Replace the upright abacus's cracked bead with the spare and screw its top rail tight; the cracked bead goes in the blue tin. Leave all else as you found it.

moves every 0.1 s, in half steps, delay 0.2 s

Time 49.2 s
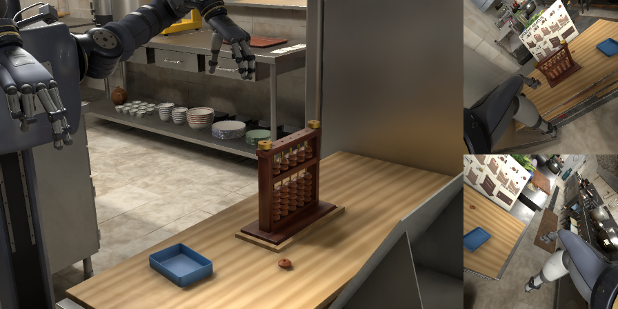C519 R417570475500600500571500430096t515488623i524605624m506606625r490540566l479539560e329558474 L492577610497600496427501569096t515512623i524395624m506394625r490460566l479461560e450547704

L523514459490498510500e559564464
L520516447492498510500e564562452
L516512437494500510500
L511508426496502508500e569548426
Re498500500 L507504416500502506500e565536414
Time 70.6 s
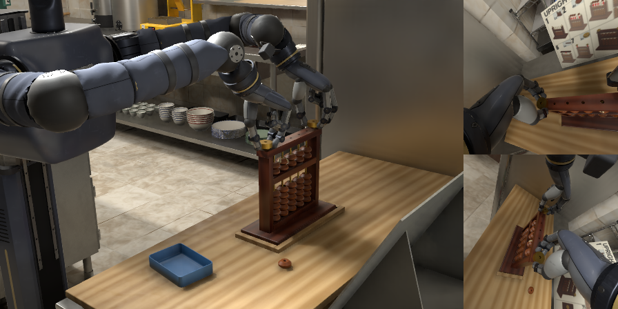C519 R508597534499600499577501564021t516530624i524565625m506565625r490542556l478542551e427558472 L537597567500600499402500518020t514470624i524436625m507435625r490458556l478458551e503558653

R502500500500394500500 L498500498502392502500e495436398
R500500500502398500500t499508498i499496499m500496499r500501500 L498498498502396500500t503490498i499504499m499506498r500499500e483424403
R500500500502430500500t500503500i500499500m500499500r500501500 L498498500502430500500t500497500i500501500m500502500r500501500e484446433
R500498502500478500500t500499500i500501500m500501500r500499500 L498496500502478502500t499501500i500499500m500499500e487464472
R498500500496542500500t500498500i500503500m500503500r500499500 L498498500502540502500t500502500i500498500m501498500e487456524
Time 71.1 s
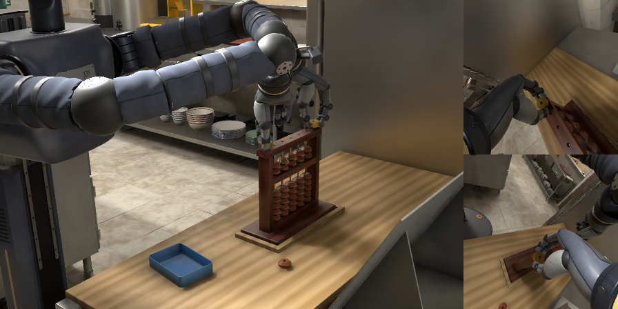C519 R509597534499600500504500600021t516530624i524565625m506565625r490542556l478542551e440563487 L537597567500600499422499438020t514470624i524436625m507434625r490457556l478458551e503546629

R498500498496590500500t500498499i500504500m500504500 L496498500500590502500t500503500i500497500m500497500e488464570
R496498500498604498500t500497500i500504500m500505500 L494498502500606502500t500505500i500495500m500496500r500500501l500500501
R498498502500602498500t500497500i500503500e440470436 L498498502500604500500t500505500i500495500m500496500r500501504l500501501
R500500504502596498500t500497500i500501500r500500501l500500501 L502498502500596500500t501504500m500496499l501502505
R500500502502588498500t500497500r500500503l500499501e463444475 L502500502500590500500m500499500r500501506l500501503
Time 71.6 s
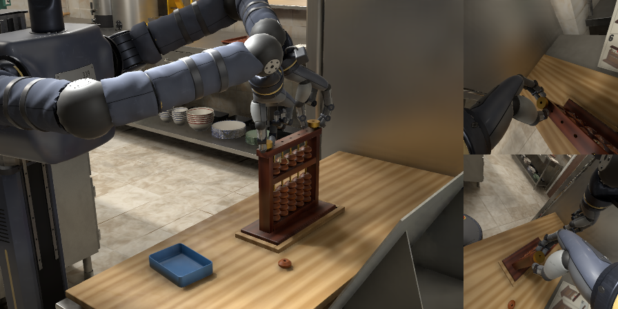C519 R508597533499600499535501594028t516526624i524570625m506569625r490542556l478542551e433562478 L537597567499600500406500467028t514474624i524432625m506430626r490459556l478458551e500538638

R498500500500584498500r500499504l501498505 L500502502498588500500l501501506
R498498500500584500500i500501500r500499507l500499503 L500498502498586500500m500501500r500501503
R500498502500584500500l501498504 L500500504498586502500r500500502l501501503
R500500502500584500500r500500504l501498503e519484523 L502500502498586502500r500500502
R502500502500584500500r500500502l501499503 L504500502498584500500r500500502l500500501
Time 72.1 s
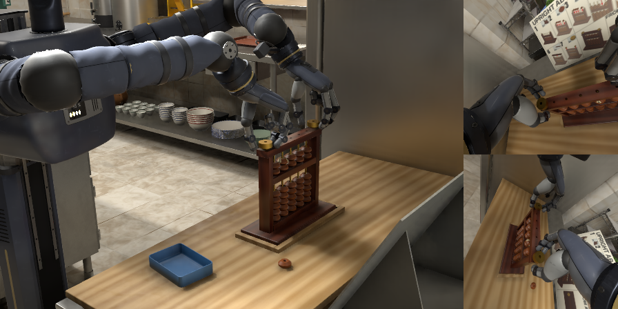C519 R508597534499600500593501537034t515523624i524571625m506571625r490541561l479540555e425548473 L537597567500600501413500549035t515478624i524429625m506428626r490460563l479460558e498545658

R502500500500582500500m500501500r500500502 L504500500500582500500r500500502l500500501
R500498500500584500500 L502500500500584500500e514550490
R500500502500588500500l500500501 L500500500498590500500e525572465
R502500502498594500500t500504500i500496500m500495500 L502502502500594502500t500495500i499505500m500505500e524568449
R502502500498602502500t500511500i500489500m500489500 L504502500500604502500t500488500i499511500m500512500
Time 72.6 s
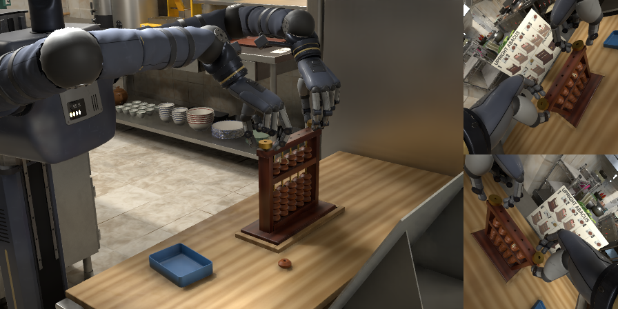C519 R508597534500600500592500461035t515522624i524572625m506572625r490540566l479539558e432542482 L537597567500600501474499597034t515478624i524429625m506428625r490460566l479461560e499555662

R500502500500600502500m500489500 L502500498500604500500i500511500
R498502502500568502500t499500500i500501500m500501500e534520555 L498500496498570500500t501496499i500501499m500501499r500500499
R496500500500522502500t501505498i499503499m500501498r500500499l500501500 L498500498500520500500t501491497i499502499m500501498r500499498l500500498
R496502500500460502500t502510497i499500499m500498498r500500497l500501498 L498500500502458498500t501484495i499503498m499503497r500500497l501500497
R498500500500412500500t502513496i499496499m500495498l501500497 L498500500502410498500t501485496r500500497e481490585
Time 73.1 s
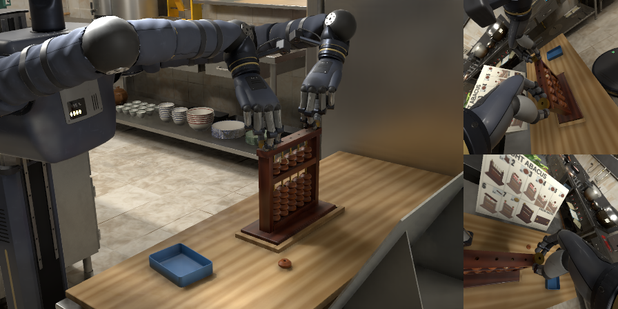C519 R509597534501600500538500407022t514527625i524564625m506565626r490540566l479539559e443542501 L537597567500600500552500585022t515473625i524436626m507436626r490460566l479461560e505565645

R496498498500398500500t501511497r500500497l501500497 L496498500500396500500t502488497i499506499m500505499r500500497l501499497
R496498498500402500500t500511497i500495499m500493498r500500497l501501498 L496498498500400500500t503487496i499507498m500506498r500500497
R500500498502406500500t498510497l500500498 L498500496498406500500m500507498r500500497l500500498
R500500498502408502500r500500497l500500498 L500500498498408500500r500500497l500500498
R500498498502410500500t498511497l500500498 L498498498500410500500m500505498l500500498e494470506
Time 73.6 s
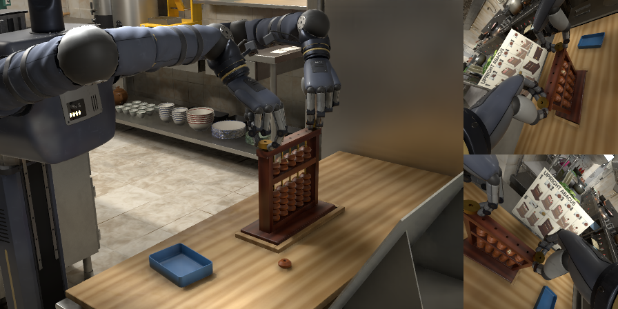C519 R508597534500600499585500448021t517530623i523566625m506566625r490540562l479539556e435544486 L537597568500600501488499599020t514470624i524435625m506435625r490460561l479460556e501563660

R500498498502410500500r500500497l500501498 L500498498500410500500r500499497l500499498
R500500498502410500500 L500498496500408498500
R500500498502410500500 L500498496502408498500
R502500498502410500500r499501498l500501498 L500498498502408500500t504486496r500499499l500499498
R502500498502412500500e516532509 L500498498502408500500
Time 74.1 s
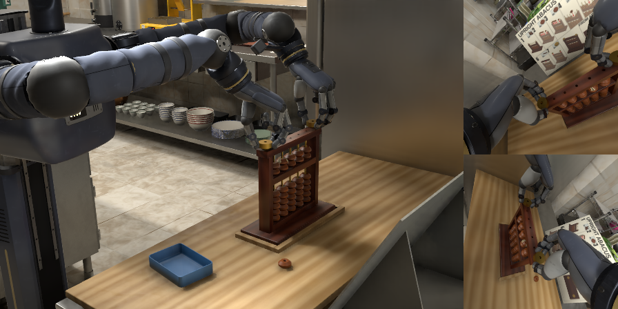C519 R508597534499600499596501529021t516530624i524565625m506565625r491540558l479540553e426553472 L537597568499600500418500557020t513471624i524436625m506435625r490459557l479459553e500557661

R502500498502408500500 L500500498502406500500
R502500500500402500500r500502499 L500500498502402500500r499499499
R502500500500396500500 L500500496502394500500e503466400
R502500500500392500500t499510497m500495498l500501500 L500500496502390502500t503488497e486432394
R500500502502416502500t499505499i500498500m500498499r500499500 L500498498504414500500t502495499i499503499m500503499e481438417
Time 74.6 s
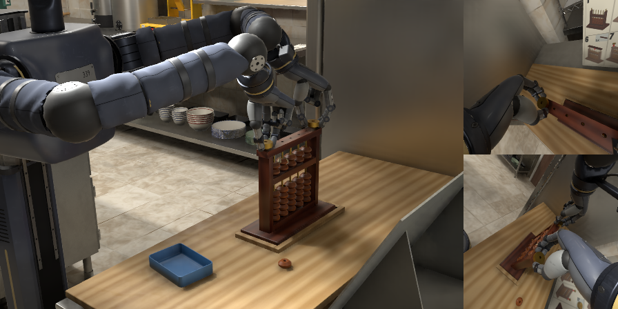C519 R508597534500600499540501592021t516529624i524565625m506565625r490541556l478541551e432564477 L537597567500600499404499473020t514470624i524435625m506435625r490458556l478458551e504553642

R500500502500456502500t500499500i500501500m500501500l500499500 L500498500502456500500t500501500i500499500m500500501r501500500e486464456
R500500502498516502500t500498500i500502500m500502500l500499500 L500500500500516500500t500502500i500498500m500498500
R498500502498574500500t500497500i500503500m500503500e451502428 L498500500500576502500t500503500i500497500m500497500
R496500500498602500500t500497500i500504500m500504500 L498498500502602500500t500504500i500496500m500496499
R496498500500604500500e435474428 L498496502502604500500t501505500i500496500m500496500r499500503l500500502e495504594
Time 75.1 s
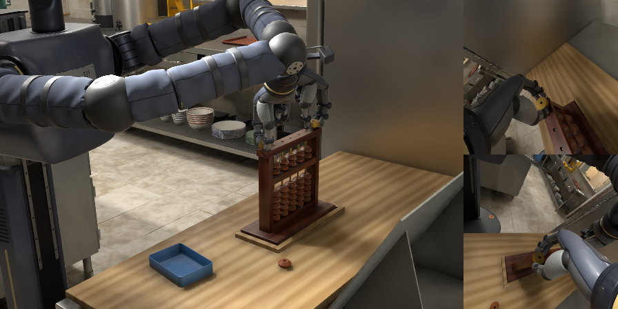C519 R509597534500600500484500599023t516528624i524565625m506566625r490542556l478541551e441564489 L537597567500600499434500425022t514471624i524434625m506434625r490458556l478458551e502541627

R498498502502598498500t500498500m500502500r500500502l501500501e446454448 L498498502500600500500r499501504l500501503
R500498502502590498500t499498500i500501500m500502500r500500504l501499503 L500500504498592500500r500502508l501502506
R500500502500586500500t499498500i500501500r500499503 L500500504498588500500i500499500r500501506l500501504
R500500502500584500500m500501501r500499506l500499506 L502502502500586500500e488526564
R498500500500584500500i500501501m500501501l500499504 L502500502500586500500r500500502l500500502
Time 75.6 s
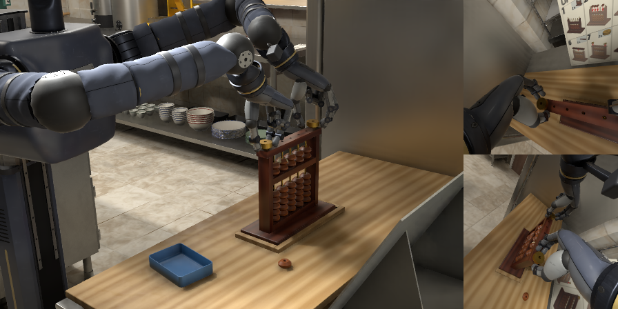C519 R508597534500600500573500569031t516524624i524570625m506570625r490541558l478541552e427556472 L537597567500600500401500513033t515477624i524429625m506429625r490459560l478460554e500544651

R498500500500584500500t500499500r500500504l500500503e513470522 L500498502500586502500r500500502
R500498502500586500500r500500502l500500502e527490529 L502500502498586502500
R502498502500586500500r500500502 L504502500498586500500l500500501
R502500502500586500500r500500502 L504500500498586500500l500500501e512548494
R500502502500590500500l501500501 L502498500500590502500e521570471
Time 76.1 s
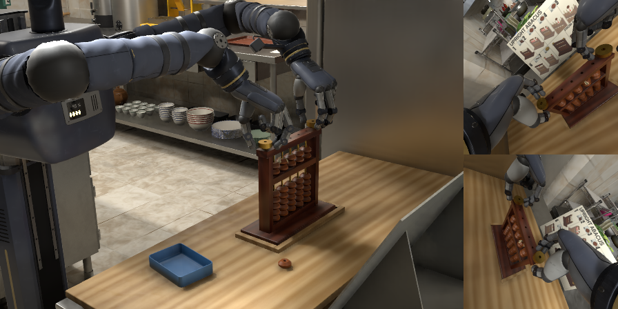C519 R508597534500600500600500497034t515522624i524571626m506572625r490540564l478539558e428547476 L537597567500600501441499581034t515478624i524429625m506429625r490460566l478460558e498551663

R500500500498594500500t500502501i500495500m500496500 L502500500500596502500t500498500i500502500m500503500l501501501e524568449
R502500500498602502500t500511501i500488500m500488500 L502504500500604500500t500489500i500510500m500511500
R502500502500606502500i500493500m500488500e551500590 L500502500498608500500i500511500m500511500
R498500502500576502500t500506500i499493500m500494500 L500498498498578500500t500495500i500505500m500501500
R496500502500534502500t502504498i499497499m500498498 L498500498500532500500t500497499i499499500m500500499r500500499
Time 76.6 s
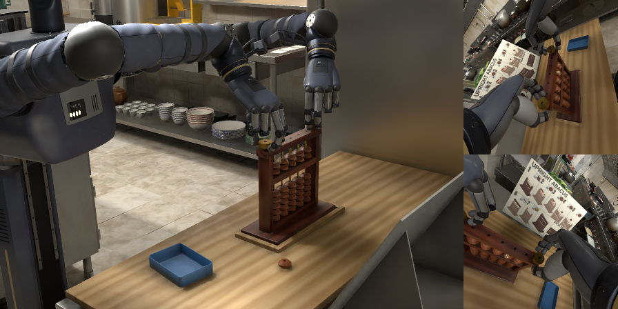C519 R509597534500600500563500422028t515525625i524567626m506568626r490540566l479539559e439542493 L537597568500600501525499597028t515475624i524431625m506432625r490459566l479461559e503565653

R496502500500472502500t503510497i499494498m500495497r500500498l500500499 L498500500502470500500t501490497i498501499m500502498r500500497l500500498
R498502502500418502500t502515495i499492497m499492496r500500497l500500497 L498500502502416500500t501487496i498503498m500505498l501500497
R496500500500398500500t501516495i499492497e453498420 L496498500502396500500i499505498r500500497
R496500500500400500500t500511497i499494498m500495498r500500497 L496498498500398500500t502488497i499508498m500507498r500500497l501499497
R498500500502406500500m500494498r500500497l501501498 L498498498498404498500t503488497r500500497
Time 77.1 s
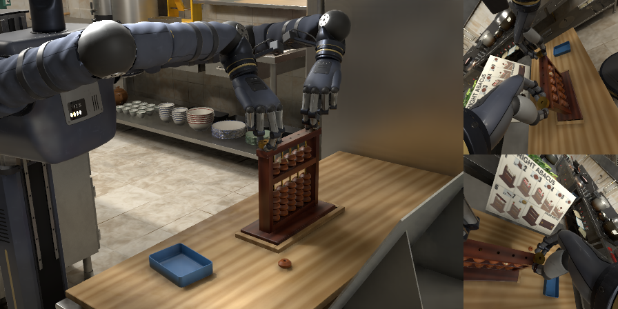C519 R509597534499600500558500419021t516528625i524562626m506564625r490540565l479539558e440542495 L538597568500600501530500596021t514471624i523434625m506435625r490460564l479461558e503566652

R498498498502408500500t500512497i498492498l501501498e456524435 L498498498498406498500r500500497l500500498
R498498498502410500500t500513497m500493498r500500497l501501498 L498498498500406500500r500500497l500500498
R498500498502412500500t500515496i498491497m500492497l500500498 L498498498500408500500
R500500498502412500500r500500497l500500498 L498498496500410498500t504487497r500499497l500499498e509490474
R500500498502412500500t500514496l500500498 L498498496500412498500
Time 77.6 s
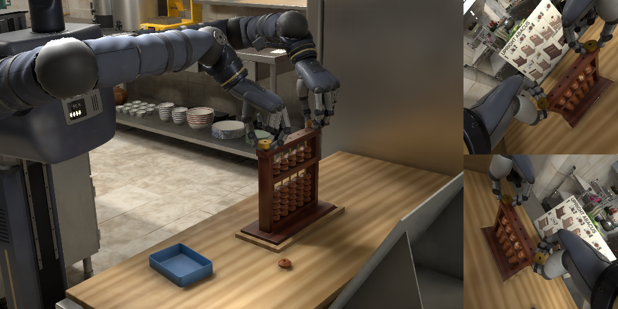C519 R508597534500600499600500495020t516529624i524563626m506564625r490540561l479540555e428547476 L537597568499600500443499582020t514471624i523435625m506436625r490460560l479461554e499561663

R500500498500414500500r500501498l500501498 L498498496500410500500
R500500496500414500500 L498498496502410500500r499499499l500499499e516474431
R500500496502408502500 L500498496502406500500
R502500498502404502500t499515496i499492498r499501499l500501499 L500498496502402500500e511472410
R502500498500398500500 L498500494504396500500r500498499e501450402
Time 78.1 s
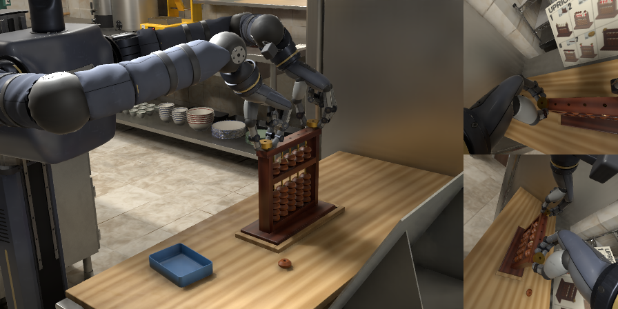C519 R508597534500600499572501569020t516528624i524562625m506564625r491541557l479541552e427559472 L537597568499600499401499513020t514471624i523435625m506436625r490459557l479459552e503557652

R502500498500390500500 L498500496504390500500e488428394
R500500500500408500500t499507498i499496499m500497499 L498498498502408500500t502494498i500503499m500503499r500499500e481432415
R500500502500448500500t500499500i499500500m500499500r501500501l500499500 L500498498502448500500t500501500i500501500m500501500r500501500e484456447
R500500502500480500500t500498500i500501500m500501500 L500498498502478500500t500502500i500499500m500499500
R500500500498494500500t500498500i500503500m500503500 Lt500503500i500497500m500497500r500501500
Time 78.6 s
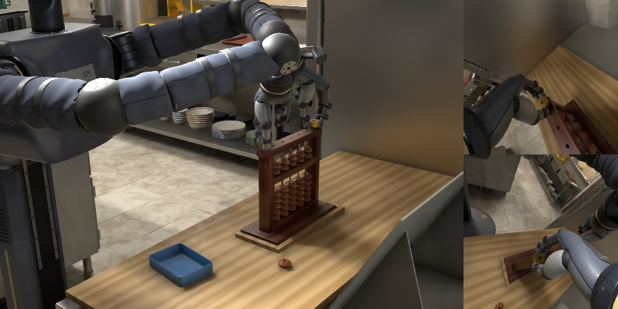C519 R509597534500600500496500600020t516528624i524563626m506563625r490542556l478542551e441564489 L537597567500600499426499433020t514470624i524434625m506436625r490457556l478459551e502544628

Rt499497500i500504500m500505500 Lt500504500i500496500m500497500
Rt499494500i500508499m500507500r499499502l501500501 Lt500505500i500495500m500494500r500501502l500501501
Rt499496500r499500504l501499503 Lt501504500i500497500r500503503l501503503
Ri500504500r499499503l501498506 Lr500501506l500502505
R498500502500502500500 L500500500500504500500
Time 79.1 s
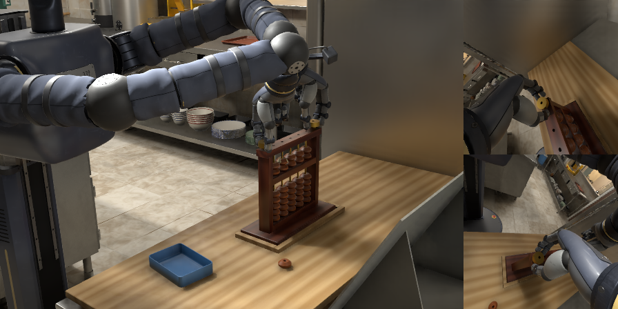C519 R509597534500600500481500598028t516524625i524567626m506567625r491542557l478541551e443564492 L537597567500600500437500422028t514475624i524431625m506432625r490458556l478459551e502542624

R500500500500538500500r500500502 L500500502500540500500r500500503l500500503e493474530
R500500498498582500500r500500502l500500503 L500500502500584500500r500500502
R494498498500604500500t500501500l500500502 L496498504500606500500r500500502l501500502
R494498502502606500500r500500502l500500502e435480426 L496498502498608500500r500500502
R498498504502600500500r500500502 L500498504498602500500r500500502l501500502
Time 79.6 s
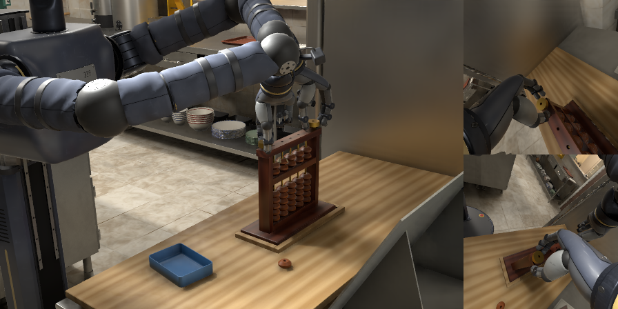C519 R509597534500600499510501600036t515521625i524572626m506572625r490541562l479539557e438565484 L537597567499600500416500445034t515478624i524429625m506428625r490460563l478461557e501538632

R500500502500592498500r500500502 L502500504498596500500r500500502
R500500502500588498500r500500502e471442485 L502500502498592500500l500500501
R500498500502588498500 L500500500498590500500
R498500500500588500500e504468512 L500500500498590500500e490526550
R500500502500586500500e521494521 L502500502498588500500
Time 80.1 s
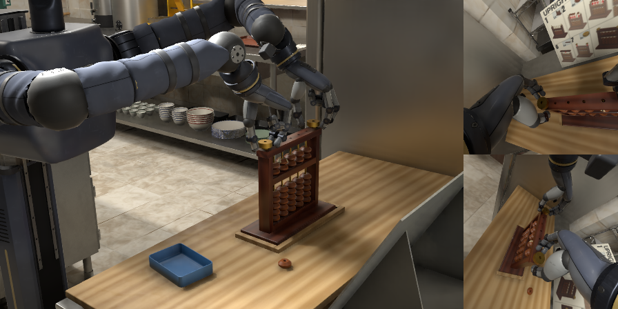C519 R508597534499600499580501560035t515522625i524572626m506572625r490541565l479539559e426555472 L537597567499600501404499527035t515478624i524429625m506428625r490460566l479461559e499545656

R502500502500584500500 L504500502498584500500
R502500500500582500500 L504500500498584500500
R500500502500584500500 L502498500500586500500e517556483
R500500502500590500500 L500498500500592500500e525572463
R500500500498596502500t500506500i500493500m500494500 L502502502500598502500t500495500i500505500m500506500e528566439
